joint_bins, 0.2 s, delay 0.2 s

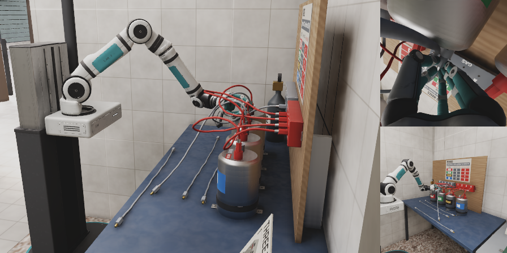R joints -26 43 101 -122 66 91, 772 135 253, 91 -41 -3, 37 77 52, 12, tips 0 -25 144, 8 1 150, -2 4 148, -10 8 148, -21 -7 146. Torso joints 605. Base. Camera 868 -1380 635, -21 93 -29, 97 23 0

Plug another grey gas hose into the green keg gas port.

128 126 129 128 127 127 45 128 128 128 128 128 128 128 128 128 128 128 128 128 128 128 128 128 128 128
